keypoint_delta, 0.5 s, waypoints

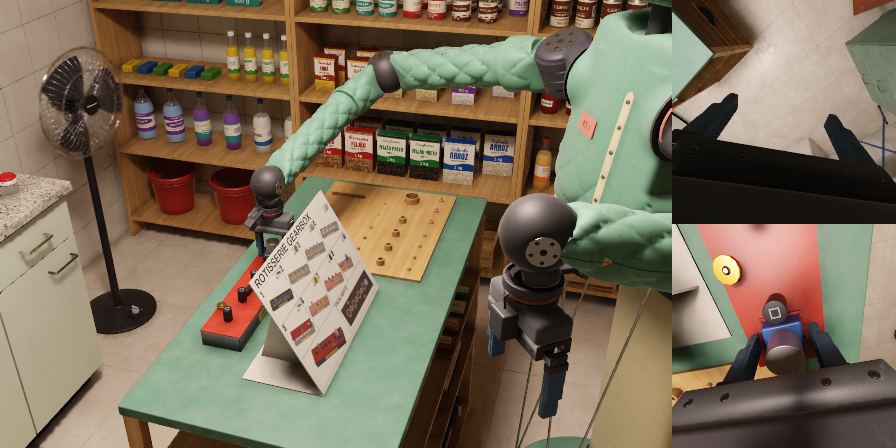R -192 1072 1700, 0 100 1, -95 0 31, 60. L 215 649 730, 0 100 0, 33 0 -94, 110. Base. Camera 1135, -1 50 86, 100 3 0

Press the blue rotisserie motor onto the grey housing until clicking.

R499436501511499495493500504 L500500500 B500500500
